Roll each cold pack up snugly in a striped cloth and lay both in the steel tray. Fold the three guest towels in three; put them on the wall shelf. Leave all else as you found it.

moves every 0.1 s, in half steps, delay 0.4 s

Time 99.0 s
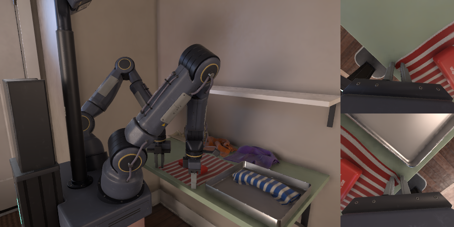C513 R521622453500600500492500400016e518500407 L484622496501600500600499493017e442504526

R499502504500500500495 L504504500500500500495
R498504506 L504502500
R499502504
R499502504 L500504500
hold
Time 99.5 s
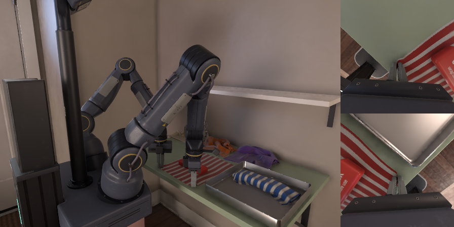C513 R521622455500600500493500400002e518501408 L486622496500600499600500492002e443505526

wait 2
R499498502 L500500500
R499492502 L500494500
R501482503 L501484503
R503472503 L502472505502500501500
R507468505 L506466507
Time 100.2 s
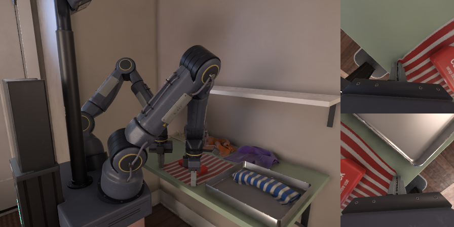C513 R521622455500600500493500400002e519501408 L486622496501600500600499492002e444505526

R508466507 L508464507499500502500
R509464510497500503500 L511466511497498503500
R512464513495500507500 L512468513496500505500
R516468515493500508500 L516468515495500507500
R517470517493500508500 L518470515493500508500
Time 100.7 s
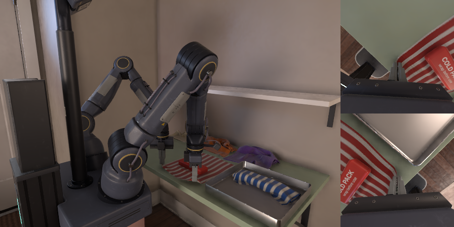C513 R523617456500600500493500400002e516499406 L488617497500600500600500492002e441503526

R519474518493500508500 L519474518492500510500
R520478520493500508500 L520478520492500510500
R522482521490498509500 L522482521492500510500
R522486521489498511500 L524486522490500509500
R526488523489500511500 L526488523489500511500
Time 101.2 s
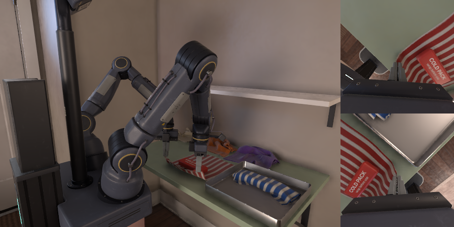C513 R527608460494600496493495400002e515498405 L492608500494600495600505493002e438503529

R526490523491502512500 L526492523491500512500
R526496523491500512500 L526496523491500512500
R524500522489500511500 L524500522489500511500
R524504522489500511500 L523504524489500511500
R526508523489500511500 L524510522489500511500
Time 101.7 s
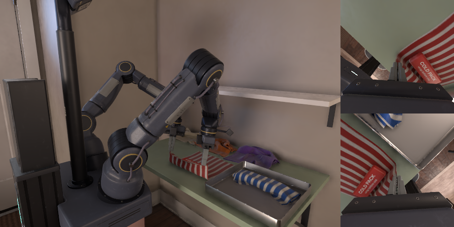C513 R534604466485598487494486401002e521503410 L499604506485598487599514492002e441509533

R524514522489500511500 L522514521491500512500
R519516518489500511500 L521516519491500512500
R516520515489500511500 L517520517489500513500
R516522515489500511500 L514524514489500513500
R512524513489500511500 L510526512491500512500
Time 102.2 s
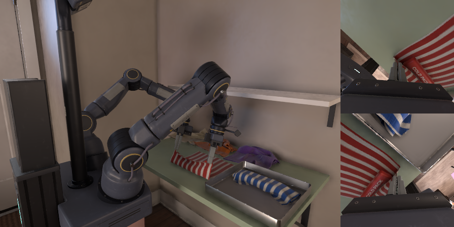C513 R541605472474594478496477403002e529512419 L506606512474594478597524490001e449518536

R508522507490500509500 L507522509492500510500
R505518504493500506500 L504518506493500506500
R503512503497500503500 L503512503497498503500
hold
hold
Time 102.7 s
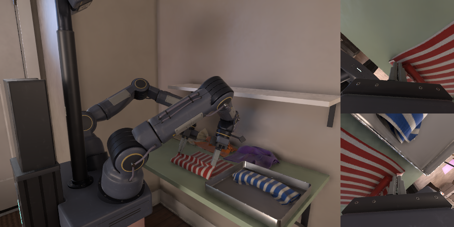C513 R545611476464588470499467406002e535523430 L510612516464588470593534487001e457531537

hold
hold
R498498499500500500520 L498498499500500500521
hold
hold
hold
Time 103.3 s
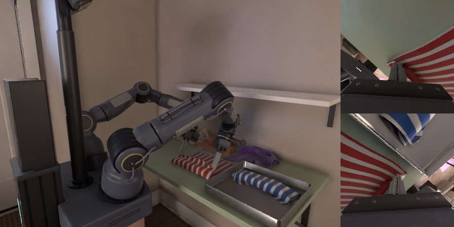C513 R546614477462587468500465406002e536528433 L511614517462587467593535487001e460535537

hold
hold
hold
hold
R501498503 L501500503
R506498507501498498500 L506500507501502498500
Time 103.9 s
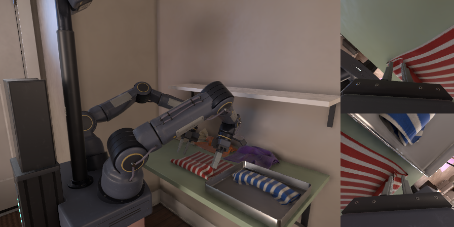C513 R546614477462587468500465406022e536528433 L511614517462587467593536487022e460535537

R514500514504498495500 L512498513504502495500
R519500518507500492503 L518498520507500492503
R522498521508504490500 L521498523508498490500
R524496522507506488500 L523498524510494491500
R524496522506514485500 L522496521514486492500
R521496519504522484500 L521494519515478493500
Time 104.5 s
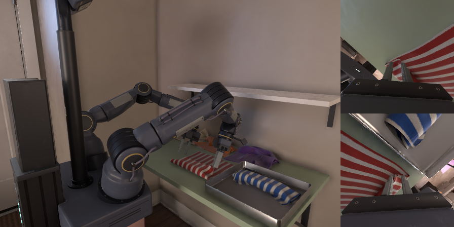C513 R548614479464588469500467406022e536528434 L513614519464588469593534487022e460536536

R518494515504526484500 L517494517515474493500
R518492513504528482503 L515494516515472493500
R517492513504528482500 L515492516517472494500
R515494512504526482500 L514492514517474494504
R517494513504526482500 L514494514515474493500
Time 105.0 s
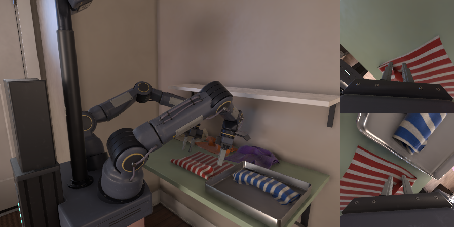C513 R555613484472593477485472405025e535527435 L520613525473593476596528502025e461535535

R517492513504526482500 L513494516515474493505
R515494512504526484500 L513494516515474493500
R515496512504528484503 L512496513515474493500
R515498510502530488500 L512498513513472494500
R513498511503530493500 L513498511508470497500
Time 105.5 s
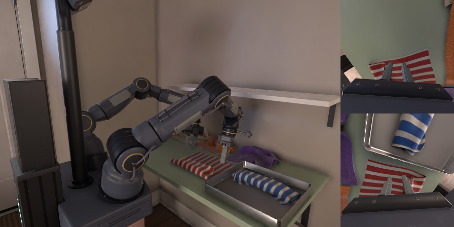C513 R560612487482598487458480412028e533523433 L524612529484597484594520529025e459530534

R513500511502530494500 L513500511505468498500
R514500509502530494500 L513500511505468498500
R512500509500532494500 L511500511505468498500
R512500509500530494500 L511500511503470497500
R511500511502530494500 L511500511503470497500
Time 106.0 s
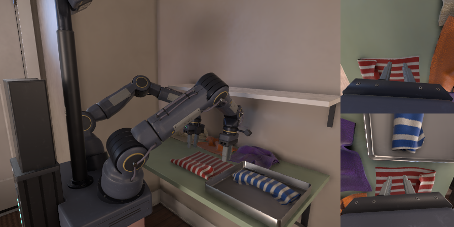C513 R564611491490599493435488425031e532521434 L528611532491599492584512554030e459527531

R514500509502532494503 L511500511505468498503
R512500509502532494500 L510500508505468498500
R512500509502532494500 L509502510505470498500
R512500509502530494500 L511502511505470498500
R512500509501530496500 L511502511505468498500
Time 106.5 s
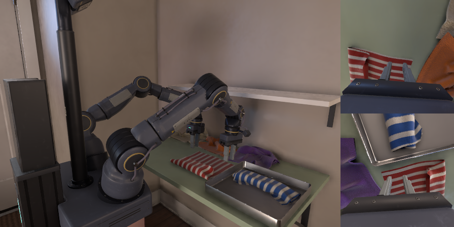C513 R568612493493600496416492447031e531521436 L532612535495600494565508576030e460527530

R512502507501530496500 L509502510505468498500
R512502509502532494500 L511502511505468498500
R512504509500532494500 L511504511505470498500
R512508509500530496500 L509508510503470499500
R511514506501528498500 L507514509501472498500
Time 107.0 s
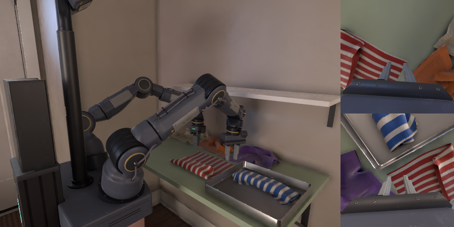C513 R571613495497600499404497473034e531521438 L535613538498600497541503591033e462528528

R509516505500524500500 L505518508500476500500
R505514504500518500500 L504514506500482500500
R503510503500512500500 L503510503500490500500
L499502502501496498500
hold
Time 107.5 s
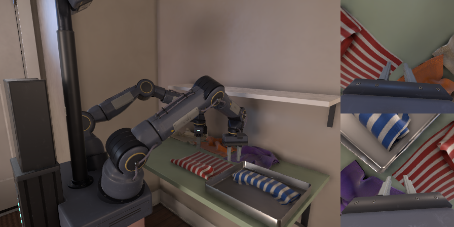C513 R575615498500600500400500500034e530523441 L538615541500600500515500599033e465531526

hold
hold
R498500499 L498500499
R498504499 L498504499
R496510499 L497508501
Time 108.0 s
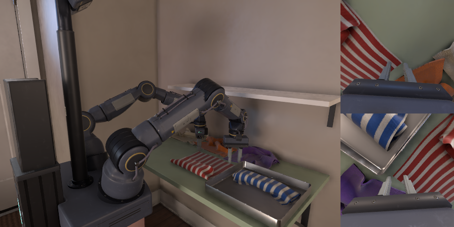C513 R576617498500600500400500507034e531525443 L539617541500600500508500600033e466533526

R496512499501500498500 L497512503
R496514499 L495514502
R496512499 L496514500500498500500
R496510499 L497512501
R498506499
hold
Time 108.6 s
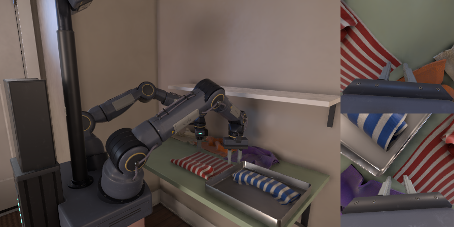C513 R576620498500600500400500507034e531526443 L539620542500600500508500600033e466534526

L498498499
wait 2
R496500499 L498500499
R496502499 L498502499
R498504499 L498504499
R498504499 L496504499
R498506499 L496506500
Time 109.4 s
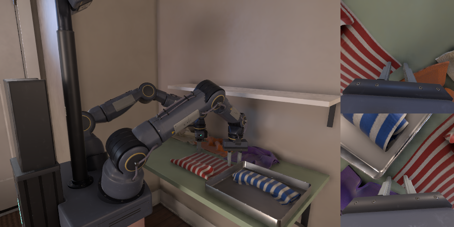C513 R576622498500600500400500507034e532527443 L538622542500600500507500600033e466535527

hold
R498504499500500500493 L496506499501500503495
R496504500 L497506497
R494504500500500500490 L498506495500500500489
R493504502 L498504493
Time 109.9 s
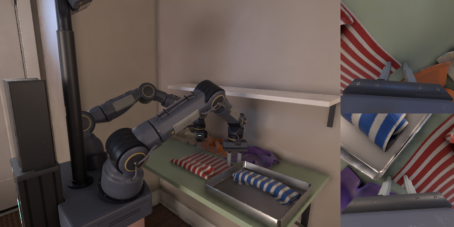C513 R575622498500600500400500507034e532527443 L539622542500600500507500600033e467535527

R496504500501500498491 L498504493500500500484
R493504502 L500504496
R494504500500500500495 L499504497502500501493
R494504500 L498504495
R496504500500500500497 L497506497502502501497
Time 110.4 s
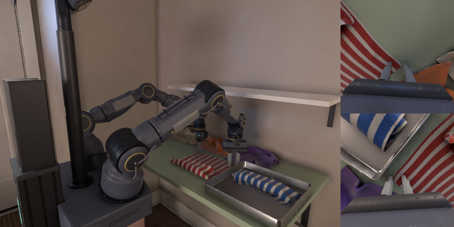C513 R575622498500600500400500507024e532527444 L539622541500600499507501600024e467535526

R493504502 L497504497
R493504502498500499495 L497504497500500500495
R493504502 L498504495
hold
L497506497
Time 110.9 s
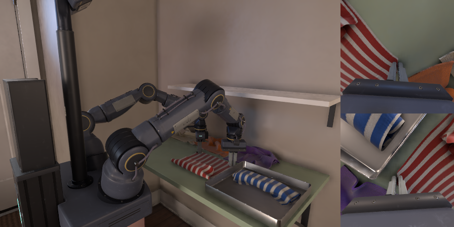C513 R574622499500600501400500507006e531527444 L539622540500600500507500600006e467535525

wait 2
R494498500 L497500497
R494490498 L495492496
R493474497 L493476495
R491458495 L491460495
R488450493 L488450491
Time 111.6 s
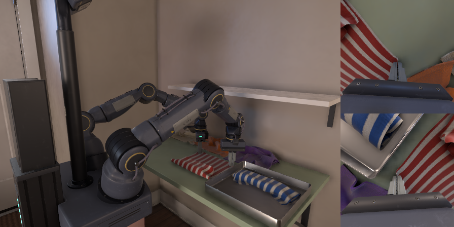C513 R573622499500600500400500507002e531526444 L539622539500600500507500600002e467535525

R485446488 L485448488
R482448487 L482448485
R480450486502502501500 L480450484
R479454483503502499500 L479452483
R477454481503500497500 L475454482503500499500
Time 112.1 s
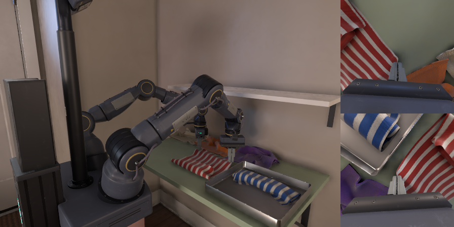C513 R572615498500600500400500507001e529521442 L538616538500600500507500600002e465530525

R472454477504500495500 L471454476504500495500
R469458473504500495500 L469458475504500495500
R468462473504500495500 L468462473504500495500
R466468472504500495500 L466468472504500495500
R464474469504500495500 L464474471504500495500
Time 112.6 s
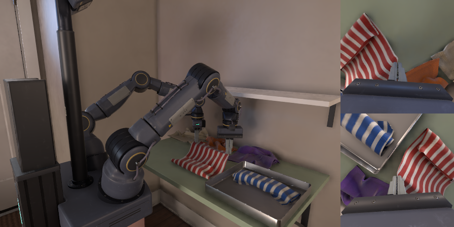C513 R567603494501600502400501508001e524511435 L533603534500600501507499600002e459519523

R461478468504500495500 L463478469506500496500
R459480467504500495500 L460480465506500496500
R458482465504500495500 L458482465505500493500
R458486465505500493500 L457486467505500493500
R458490465505500493500 L458490465504500495500
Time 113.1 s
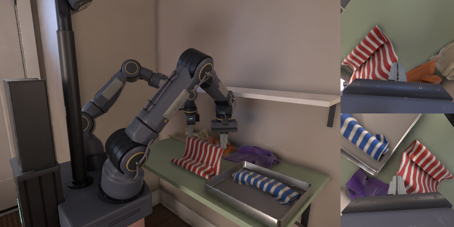C513 R558594487506600506400505508001e516500425 L525594527505600504507495600002e449506520

R458496465505500493500 L458496465506500496500
R460502465505500493500 L460502465507500494500
R460508465507500494500 L460508465507500492500
R458514465507500494500 L458514465505500491500
R458520465507500494500 L458518465505500493500
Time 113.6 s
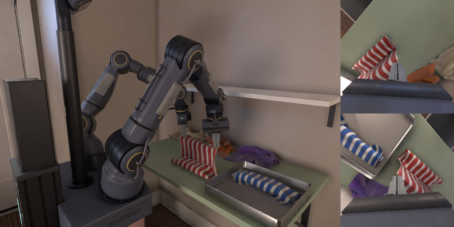C513 R548590478511599510401511508001e507492414 L515590518510599509507490599002e439496515

R461522468505500493500 L461522468507500494500
R466524472505500493500 L464526471507500494500
R469528473505500491500 L467528475507500494500
R471534474505500491500 L471534476507500492500
R472540479507500492500 L474540477507500492500
